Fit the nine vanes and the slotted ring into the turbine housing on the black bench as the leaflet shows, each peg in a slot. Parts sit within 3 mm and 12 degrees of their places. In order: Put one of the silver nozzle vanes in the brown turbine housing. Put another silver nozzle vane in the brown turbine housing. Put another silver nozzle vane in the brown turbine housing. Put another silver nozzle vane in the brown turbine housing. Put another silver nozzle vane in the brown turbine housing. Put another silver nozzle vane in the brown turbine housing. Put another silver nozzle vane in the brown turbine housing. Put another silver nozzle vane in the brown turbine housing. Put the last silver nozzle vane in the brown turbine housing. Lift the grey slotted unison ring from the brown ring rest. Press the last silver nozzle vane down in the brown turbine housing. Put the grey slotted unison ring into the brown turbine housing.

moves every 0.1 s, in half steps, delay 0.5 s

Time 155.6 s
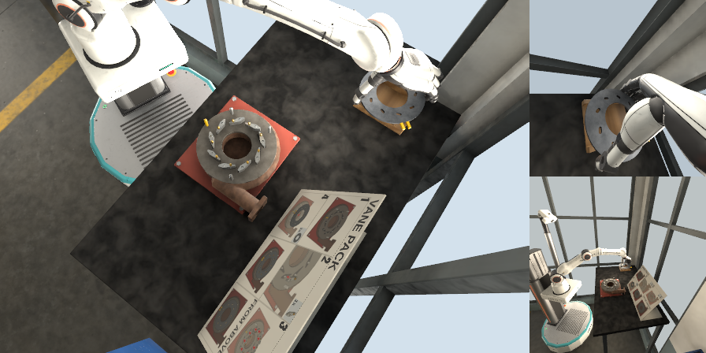C571 R586706380500600500595500532136t522474669i530659671m506660672r483655671l460649644e460638402

R496504501
R496504501
hold
hold
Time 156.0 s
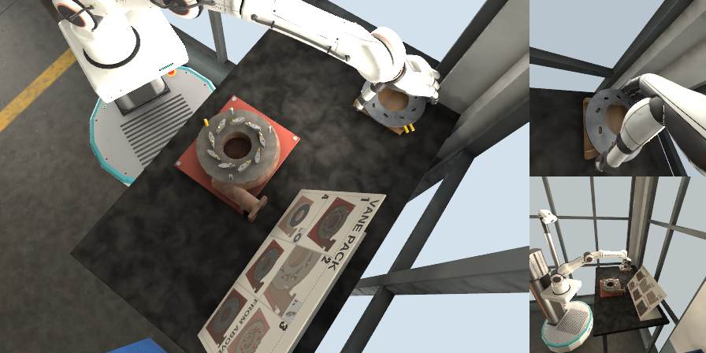C571 R587710380501600501594499533136t522474669i530659671m506660672r482655671l460649644e461640401

R496500501t500509503i499488504m500496501r501494502
Rt500499500i500500501m500500501r500500501
Rt500499499i500501499m500501499r500501499l500501499
Rt499499498i500501499m500501498r500501499l500502499
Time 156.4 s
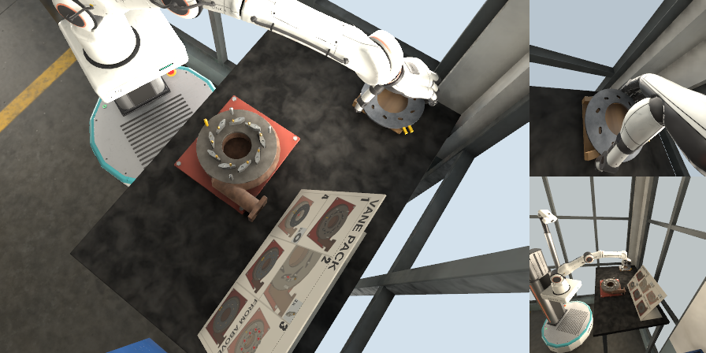C571 R587712380501600501594499533136t522474669i530659671m506660672r482655671l460649644e461641401

Rt496499498i500501498m500502497r500502498l500503498
Rt500498498i500502498m500503497r500503498l500503498
R498496502t502492495i500510492m500508493r501508493l500512491
Rt498490495i500510491m500510492r500514489l500516487
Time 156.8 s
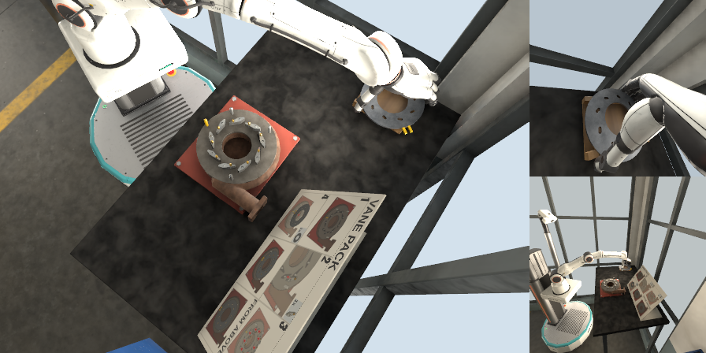C571 R587712380501600501594498533136t523471668i530662670m506662672r482656670l460649644e461640401

Rt499493496i500507493m500507494r500510491
Rt499496498r500509493l499507494
Rr500504497
Rl500501499
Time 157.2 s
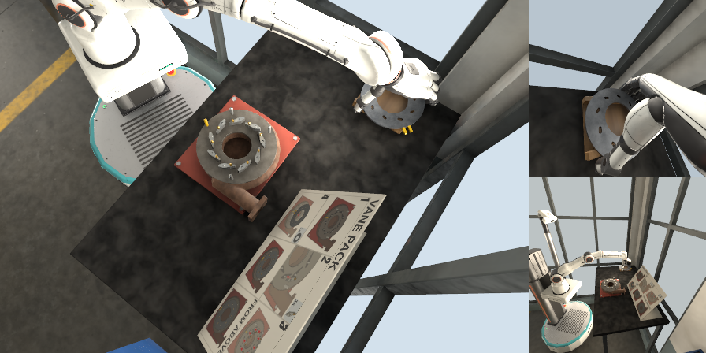C571 R587712380501600501594499533136t522468666i530665667m506665667r482660667l460655640e461641401

hold
hold
R496488501
R496476501
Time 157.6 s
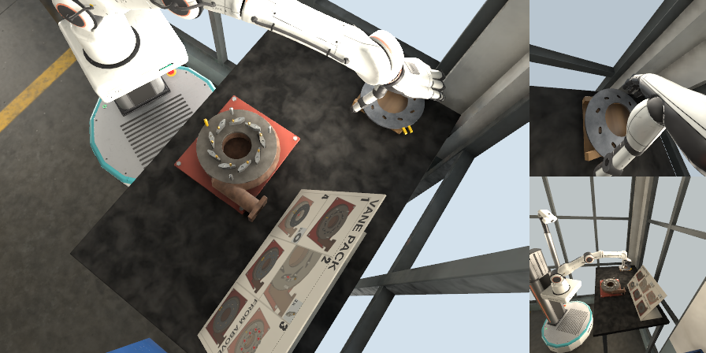C571 R587712380500600501594499533136t521460661i530672660m506672662r482673657l459669629e461641401

R498464500
R498458500
R498462502
R498470502
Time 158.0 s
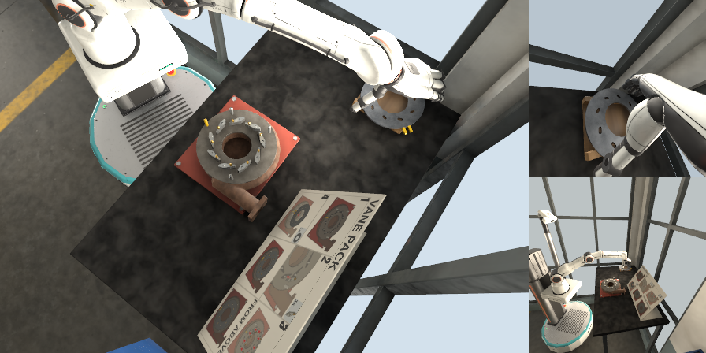C571 R587711380500600501594499533136t521460661i530672660m506672662r482673657l460666631e461641401

R496486501
hold
hold
hold
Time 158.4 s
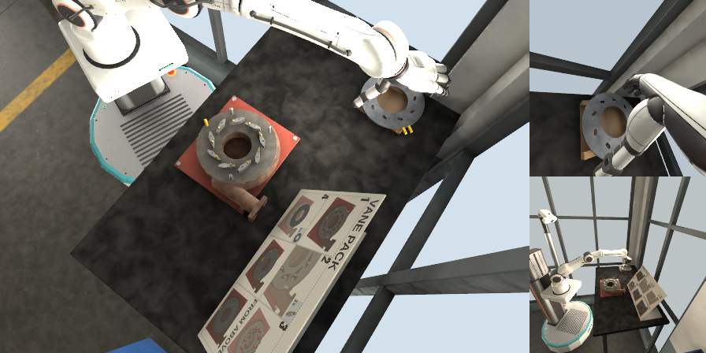C571 R587704380501600501594499533136t521460661i530672660m506672661r482673657l460666631e461640401

R498496502
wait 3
R491496496
R482492490
R471492484
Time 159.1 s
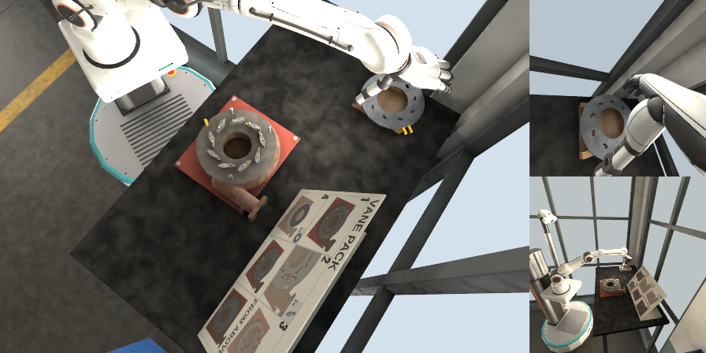C571 R587702380500600501594499533136t521460661i530672660m506672661r482673657l460666631e461640401

R467496483
R474500487
R485500493
R494502499
hold
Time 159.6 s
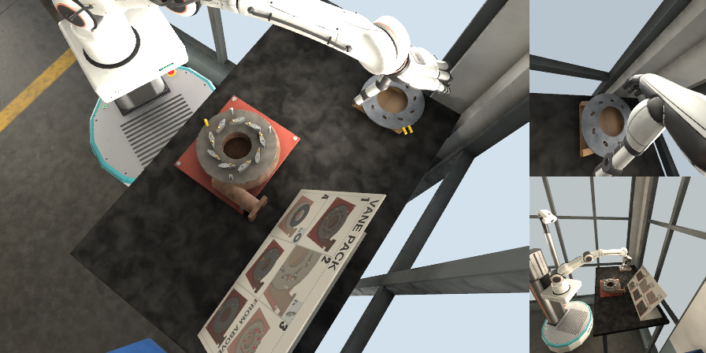C571 R585702379501600501594499533136t521460661i530672660m506672661r482673657l460666631e458636401

hold
hold
Rt500501501i499499502m499498501
Rt500506504i497494506m499484504r499488504l499501499
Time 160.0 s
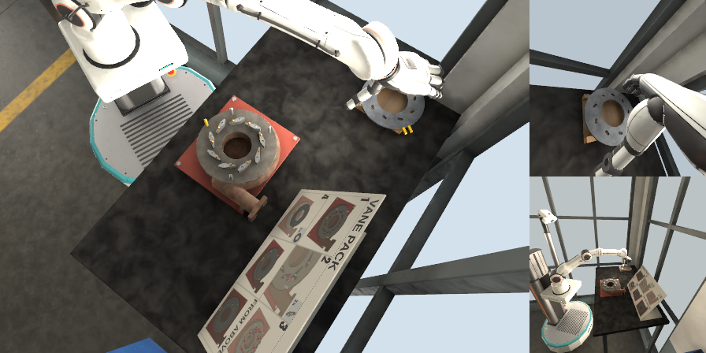C571 R581702376501600501594499533136t521460661i530672660m506672661r482673657l460666631e456632400

Rt503513509i494483513m500424493r499444507l501472517
Rt500519511i493480513m502403465r502396473l506418513
Rt499519510i495479511m503418446r504403442l510394474
Rt501512505i497490504r506446436l508424440
Rt500506502m501490480r503487467l506470446
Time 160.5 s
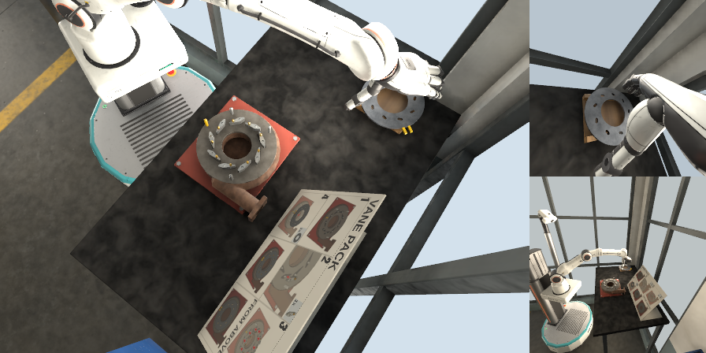C571 R581702376500600501594499533136t521461662i529671662m505668663r482671658l460666631e456633400

Rm501497490l501497474
Rm500498493r500500497l502500496
R494494499t499510502i500498500r500500494l501501495
R488486498t500516502i500493500
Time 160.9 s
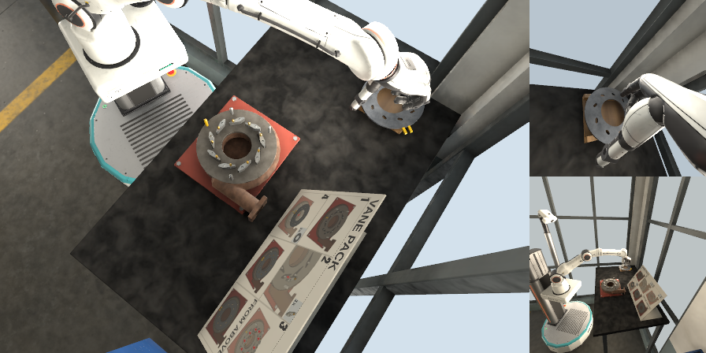C571 R581702376500600501594499533102t521483675i522648676m508565616r486559609l468558613e456633400

R477478493498504498500t500517501i500492499
R458474484498508498500t500512500i500493499
R436474475500512498500t500511499i500492499
R413478464500514498500t500513500i500488500
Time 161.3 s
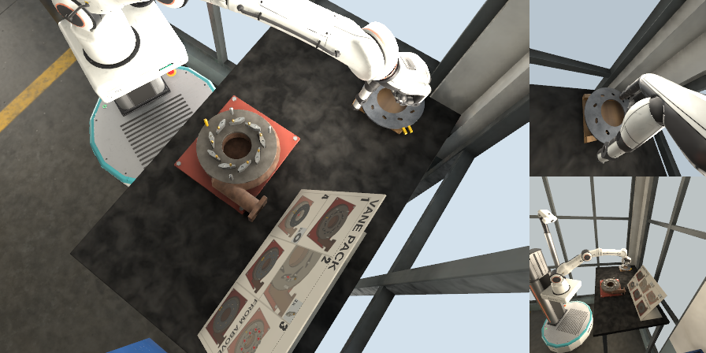C571 R581702376500600501594499533090t521489676i522639679m508562606r486557596l470555587e456632400

R400482462500516498500t500513500i500488500
R394486459500518500500t500511499i500487500
R396490459500518500500t500510494i500488494
R398492459500518500500t500510487i500488488
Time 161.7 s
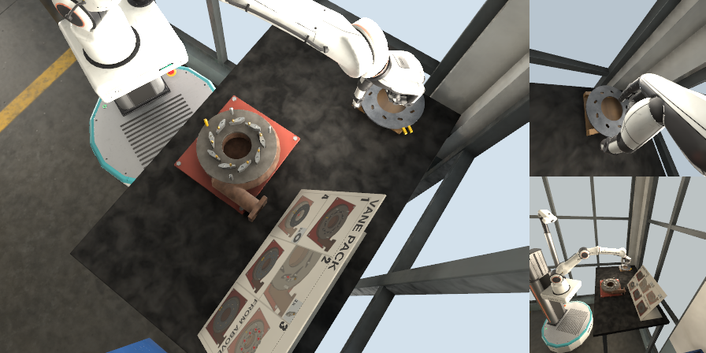C571 R573698372502600500596498528070t522505676i522631678m508561606r486557594l470555585e448621401

R396494459500518500500t500508485i501488480
R396494459500518500500t500503491i502489484
R396496459500518500500t501505490i502490491
R396498459500518502500t502510493i501490498
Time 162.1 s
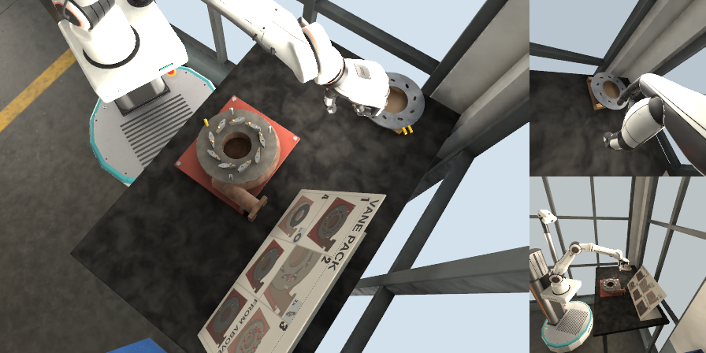C571 R551695363505600500599495515045t522521675i522613677m508561606r486557594l470555585e430606404

R400498460500518502500t502512495i501495500
R404500461500516500500i500495500
R413506464500514500500t501505500i501495500
R432512472502512502500
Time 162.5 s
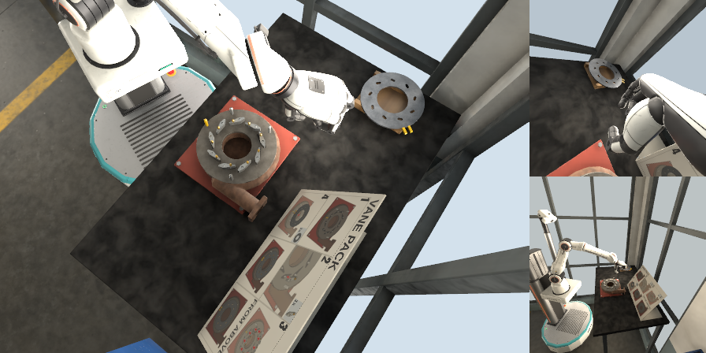C571 R528694354508600499600492500029t522529660i524598656m508561606r486557594l470555585e414597409

R451514482502508502500
R473512491t500502500
R491510496
R498504498500500502500t500502500
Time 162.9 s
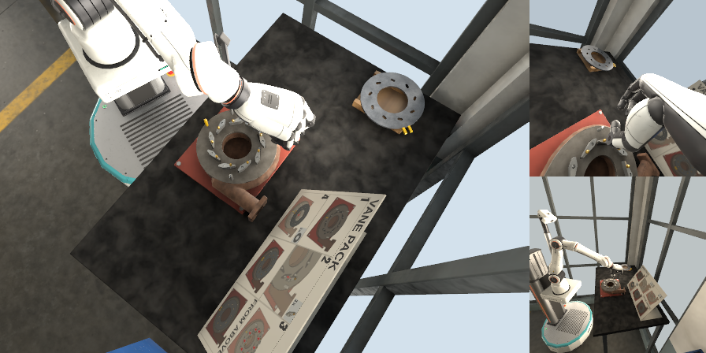C571 R508695345509600498599491487014t524541655i524592657m508561605r486557594l470555585e403593413

Rt500500499i500497499m500501499r500500499l500500499
Ri499500500m500501500r499500500l501500500
Rt499500500l501500500
Rt500501500i500501500l500500501
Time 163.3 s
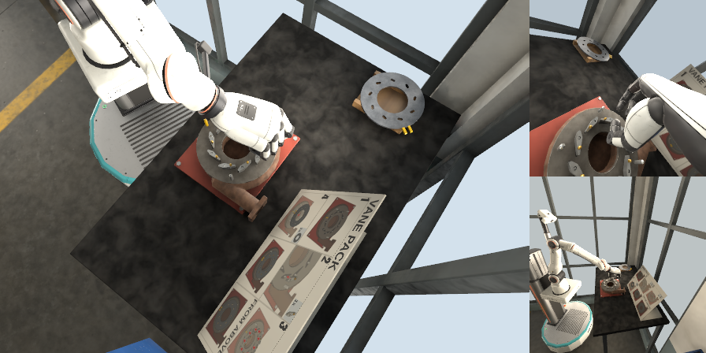C571 R501698342509600499598491483010t525544655i525589657m508561605r486557594l470555585e401593414

hold
hold
Rr501500500
Rl501500500
hold
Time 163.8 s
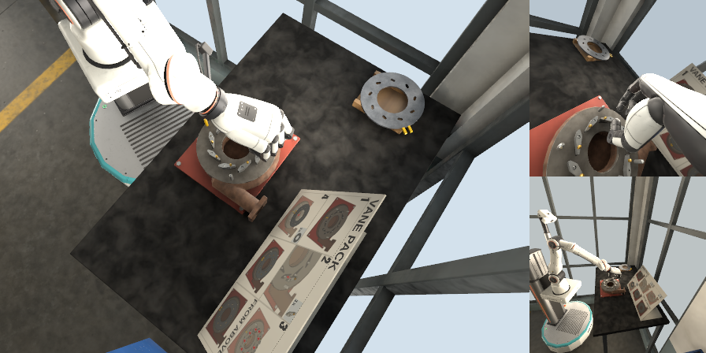C571 R501698342508600499598492483009t524545654i525589657m508562605r486557594l470555585e401593413

hold
R499504504500490500500
R501508506500482500500
R501512504500482500500
R500516502500488500500
R498520502
R498522502
R498522502500500500500
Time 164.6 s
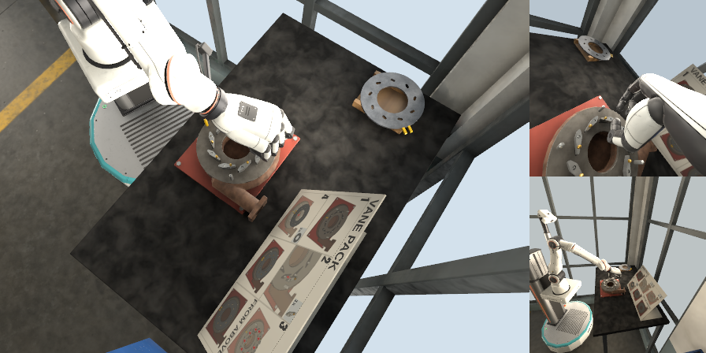C571 R502699343508600499599492490009t524545654i525589657m508562605r486557594l470555585e402593412

R498518502
R498512502
R498508502500500500500
hold
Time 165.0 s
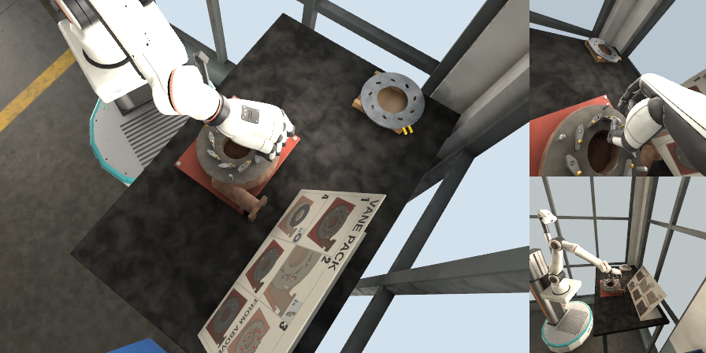C571 R502703343508600499600492496009t524545654i525589657m508562605r486557594l470555585e404594409

hold
Rt500504501i500495500
hold
Ri500495500
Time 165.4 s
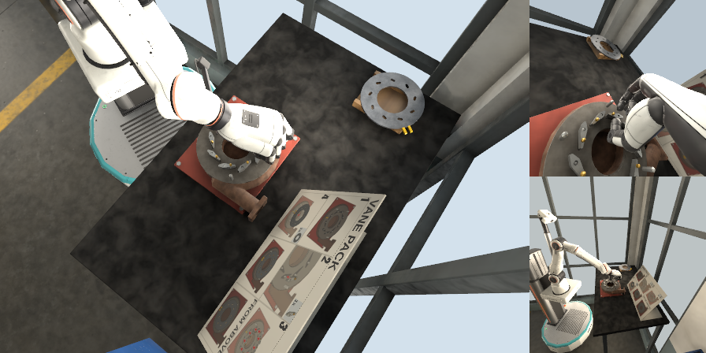C571 R502707343508600500600492496009t524545654i525589657m508562605r486557594l470555585e405595408

R498502500t500503500i501495500
Ri501495500
Rt500497500i501494500
Rt500497500i500495500
Ri500495500
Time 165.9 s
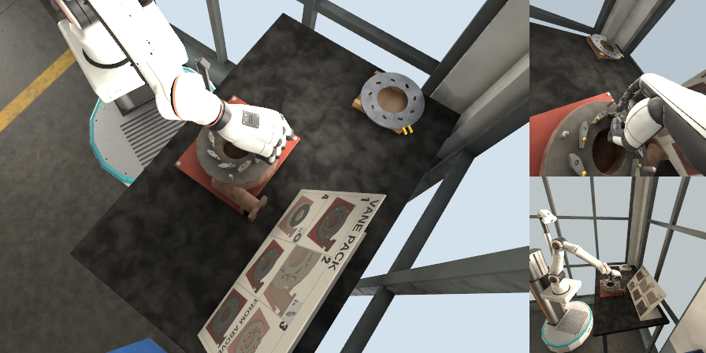C571 R502707343508600500600492496004t524548655i525585657m508562605r486557594l470555585e405595408

Rt500503500i500499499r500500499l500500499
Rt500506499i500498498m500500497r500501496l500501497
Rt501508498i501496497m500500495r500500496l501500496
Rr500500496l501501496
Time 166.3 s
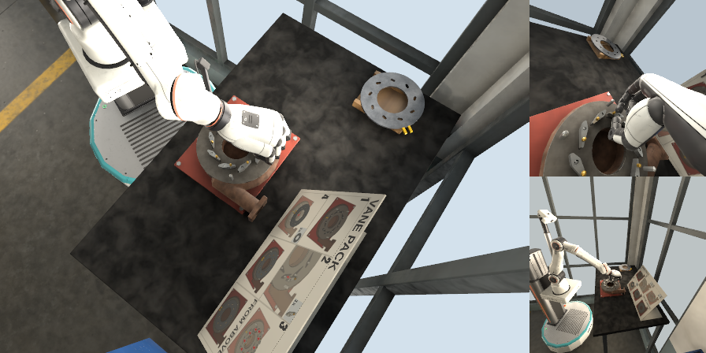C571 R502707343508600500600492496001t525548654i526580657m508562605r486557594l470555585e405595408

Ri501494497m500500495r499500496l501501496
Rm500500496r499500496
Rm500500496r500501496l500501497
Rm500500496r500501496l500501497
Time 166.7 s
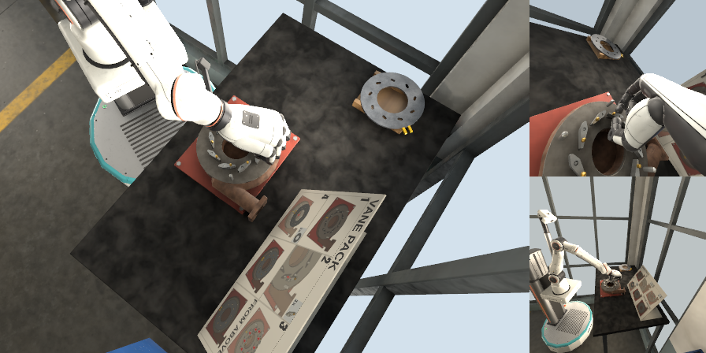C571 R502707343508600500600492496000t524549654i526579656m509562603r486557592l470556583e405595408

Rm500500496r500501496l500501497
R498500502500496500500i501495498m500500496r500501496l500501497
R498500502500488500500m500501496r500501497l500501497
R500500502500482500500
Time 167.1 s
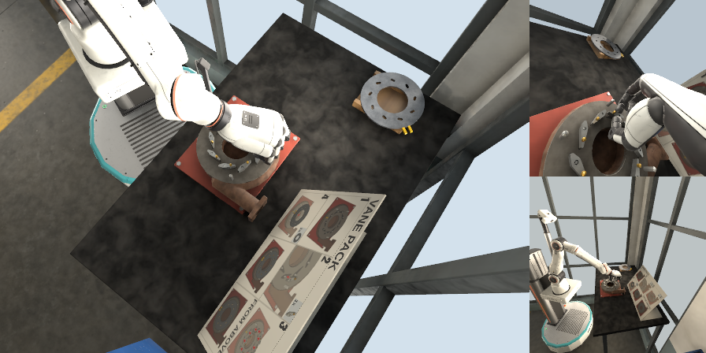C571 R502707343508600500600492496000t525550654i526578656m509562597r486557587l470557578e405595408

R500500500500482500500i501494498m500502498r499502498l500501498
R500500500500482500500
R498500500500480500500
R498500500502484500500
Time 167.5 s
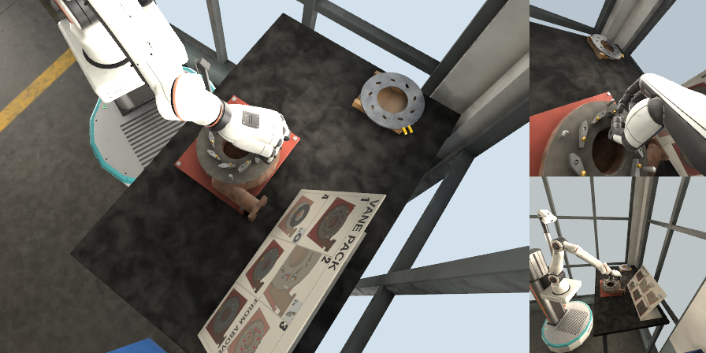C571 R502707343508600500600492500000t525551654i526578656m509562591r486559582l469559574e406595407

Rt499506498r500501499
hold
hold
Rt500503499i500497499
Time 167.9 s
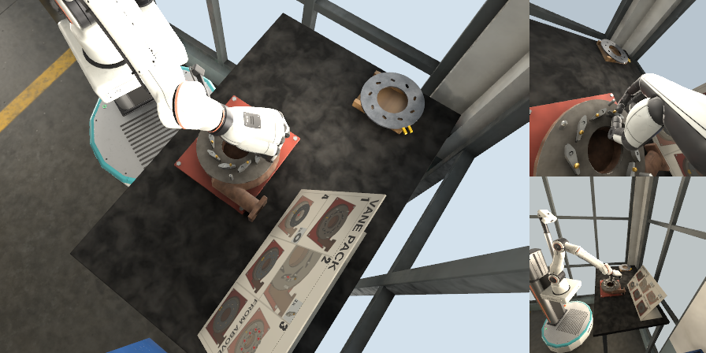C571 R502707343508600500599492514000t525550654i527578656m509564589r486560580l469560572e408597404

Rt501500500i500499500r500499500
Rt501499500i500501500
Rt500498500i500502500
Rt500498500i500503500
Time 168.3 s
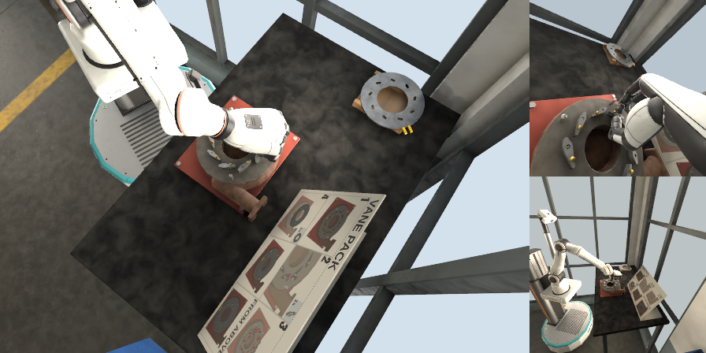C571 R502707343507600501598493517000t525550654i527578657m509564589r486561579l469560572e408597402

Rt500497500i500503500
Rt500492501i499510500m500498506r500498503l501498505
Rt499491502i498511500m500499508r500498509l500498504
Rt499492502i498509500m500500508r500498507l501497508
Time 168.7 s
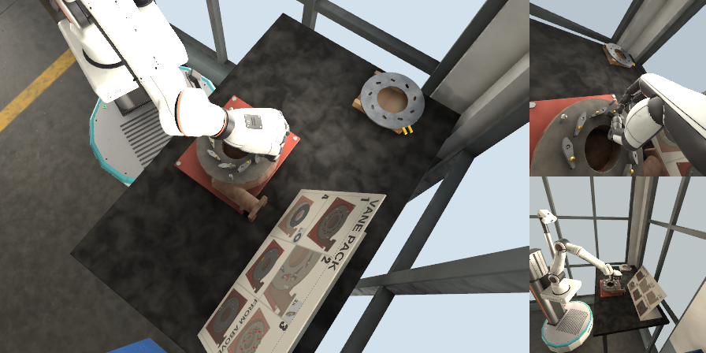C571 R502707343507600502598493517001t525549654i527578657m509564589r486560579l469560572e408597402

Rt499494501i499502500m500500508r500499505l500499505
Rt499495501i500498500m500499507r500500503l500501504
Rm500498506r500500503l500500502
Rm500500503r500500503l501500502
Rt499498502m500500502r500500503
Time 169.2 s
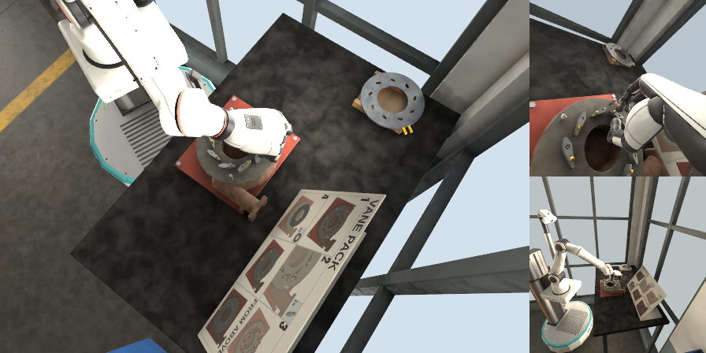C571 R502707343507600502598493517012t525543654i525589656m509563596r486558585l469558576e409597402

Rr500500503l501500502
R495502503498506498500t499499502r500500503l500499502
R490502508498518498500
R487502516500526498500t500499502l500499501
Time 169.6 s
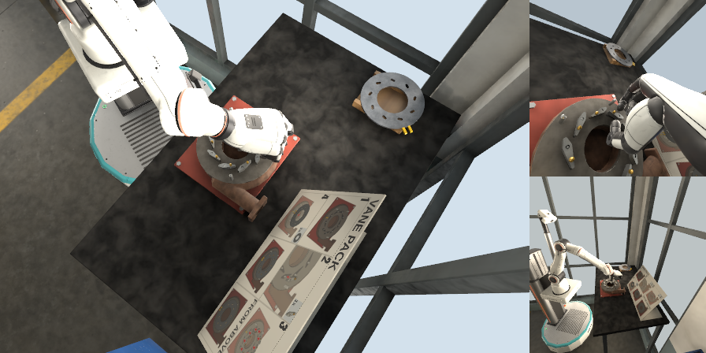C571 R502707343507600502598493517014t524540654i525589656m509561604r486557590l469557582e409597402

R486502520500530500500
R486502520500530500500t502499502
R486502518500526498500l501500500
R487502512498518498500
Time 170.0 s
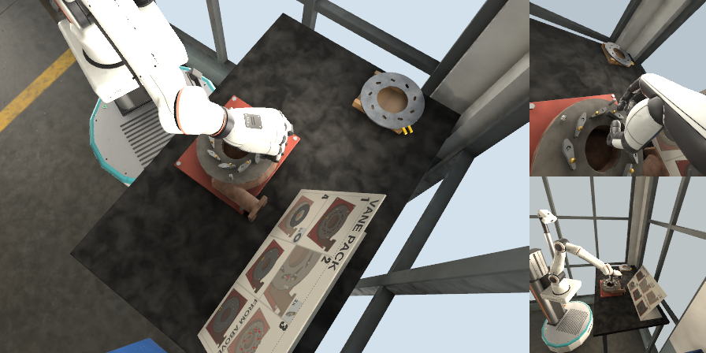C571 R502707343508600500599492511013t523541654i525589656m509561605r486557594l469556584e407596405

R490502508498508500500t502498502
R493502507
R493502505t502497501
hold
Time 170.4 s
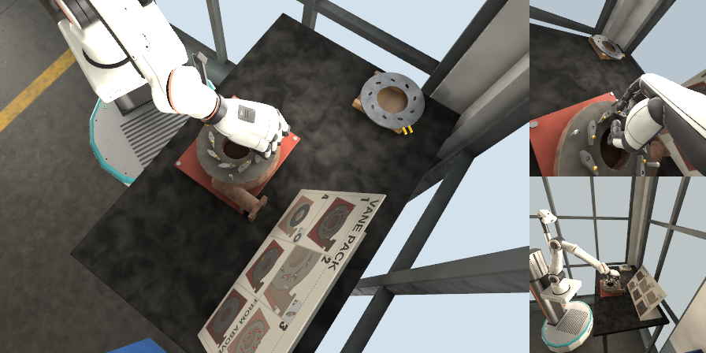C571 R499706347508600499599492488011t523543655i525589656m509561605r486557594l470556585e402593412

hold
hold
hold
R502502502
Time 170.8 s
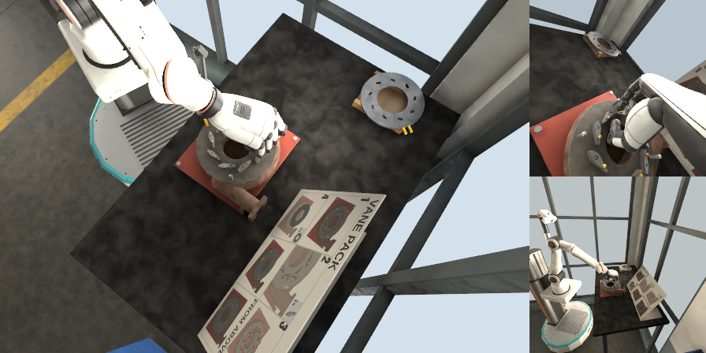C571 R498706347508600498599492486011t524543655i525589657m509561605r486557594l470556584e400592414

R504500501
R506494501t500498501
R506490501
R502480500t499501500
R500472498t499504499
R500464498500496500500t499505499
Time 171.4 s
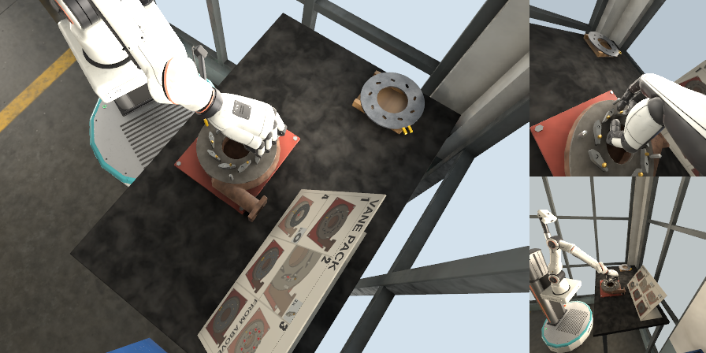C571 R498706347508600498599492486013t525541655i525589657m509561605r486557594l470556584e401592414

R502460500500492500500
R506456501500486500500
R510458502502480500500
R514468503502476500500
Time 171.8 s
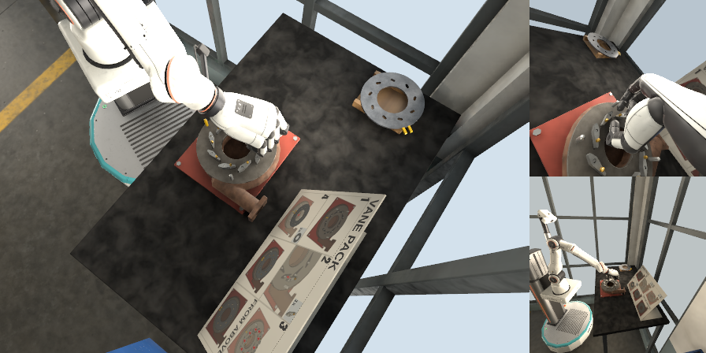C571 R499704347508600499599492486014t525540656i525589657m509561605r486557594l470556584e400592415

R513476505500478500500
R507486504500488500500
R502494500502496498500
hold
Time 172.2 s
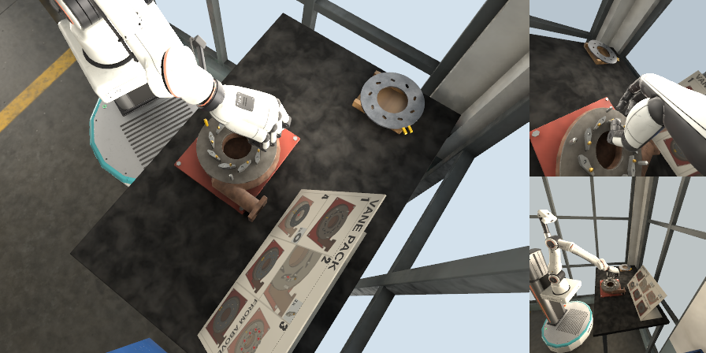C571 R500694348508600499600492496009t524545655i525589657m509561605r486557594l470556584e400592415

hold
hold
Rt500493507i499513505m499501506r500500501
Rt500464519i497542508m498517530r498504521l500498509
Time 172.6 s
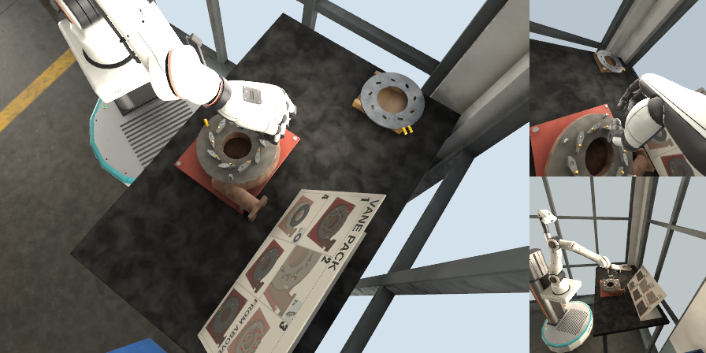C571 R502691348507600500599493507009t524545655i525589657m509561605r486557594l470556584e401593413

Rt498430513i499573500m496563553r495535555l498509541
Rt496417490i505576487m497601541r494593559l491558563
R498498502t495441480i504550484m499597514r497615529l483612532
Rt497470480i506524487r501585498l488613487
Rt501491491i503508495m501524492r503537488l493562472
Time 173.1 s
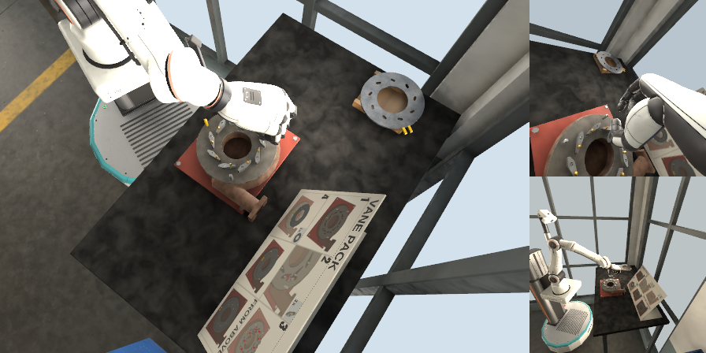C571 R503691348508600501599492507017t524541659i524596660m508562609r486557595l470556585e401593413

Rt502496495m500513494r501517490l501520480
Rl501506493
R504498503t500505502i500495505m500498504r500500503l503500501
R513496507500498502500r500496505l502498503
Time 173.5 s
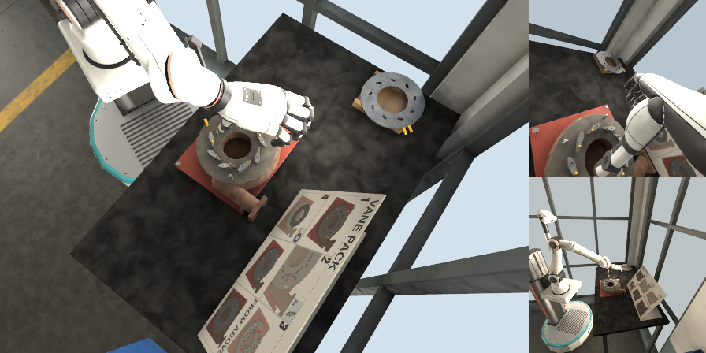C571 R503691348508600501599492507136t520454657i527680651m505667657r480659657l457639646e401593413

R530496512t500505503i500495505r500495505l502495507
R549494518498496500500t500506504i500496505m500496504r500496504l501497504
R566496525498494500500t500501500i500499502m500500501
R584496531500492502500t500505504i500498501m500498501
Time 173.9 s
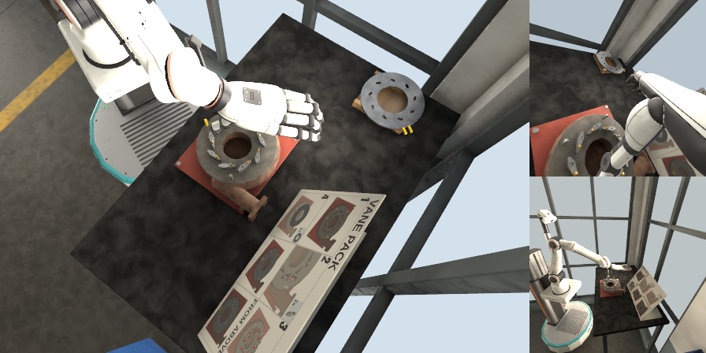C571 R503691348508600501599492507136t521448650i530685647m506685649r482685644l456679616e402593413

R593498535500492502500t500502501i501498502m500499501
R595500535498492500500t501505503i500497502m500498501
R593500537498492498500t501508505i500494504m500496502
R593500537500492498500t500499499i500500501m500500501
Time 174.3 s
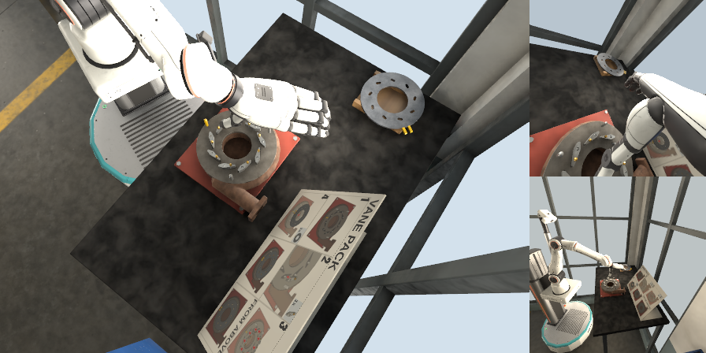C571 R514690352507600500599493510136t521455654i529678655m506678657r483678652l458672625e407594411

R595500535500492498500t500497498m500501500
R595502535498492498500
R595504535498492498500
R593506535500492498500
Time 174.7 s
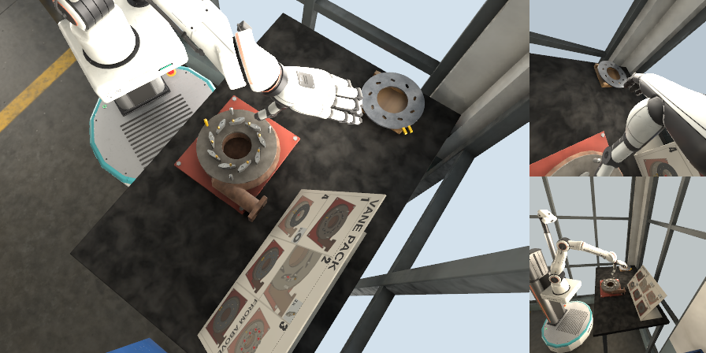C571 R532691359503600500599497516136t521459656i530675657m506676658r483677652l459671626e419600407

R593510535500492498500
R593516535500492498500
R591520534500492498500
R582526530498494498500
